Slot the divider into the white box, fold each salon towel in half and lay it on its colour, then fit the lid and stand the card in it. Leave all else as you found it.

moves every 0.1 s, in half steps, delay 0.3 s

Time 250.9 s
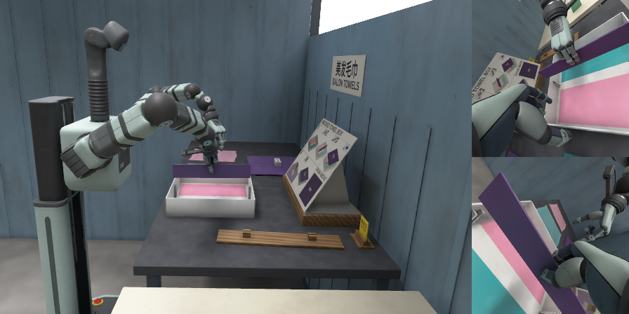C516 R477605580520597513496488599000t513535604i520544605m506545605r491536547e445535488 L478592622500600500434500575039t513496605i513425605m505463562r491466556e405545677

R503506505502502492500
R503508505502502492500
R499514503500502493500
R496518501501502494500
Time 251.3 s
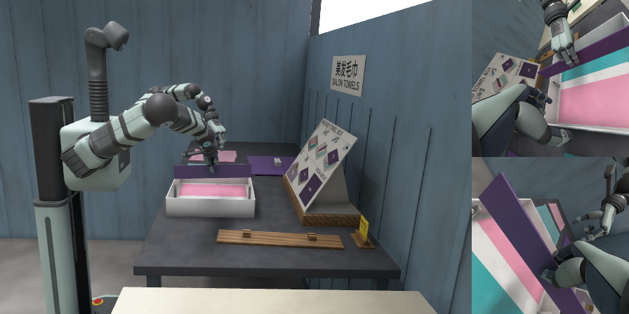C516 R478606581524596514497486599000t513535604i520544605m506545605r491536547e446536489 L478592622500600500434500575039t513496605i513425605m505463562r491466556e405545677

R494520499
R496520498
R494516499
R494510499
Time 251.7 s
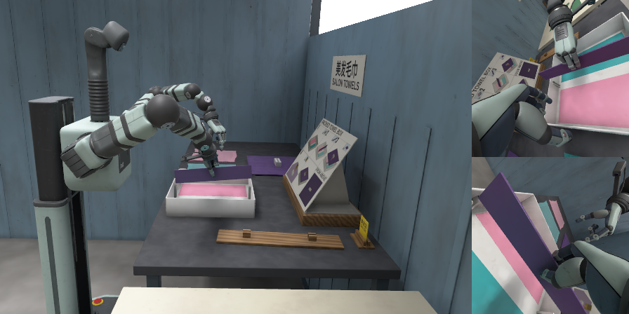C516 R478610582528595514497486599000t513535604i520544605m506545605r491536547e447537490 L478592622500600500434500575039t513496605i513425605m505463562r491466556e405545677

R494508499499500503500t506532481
R496508498499500506500
R501508497500500507500
R501508497501500509500
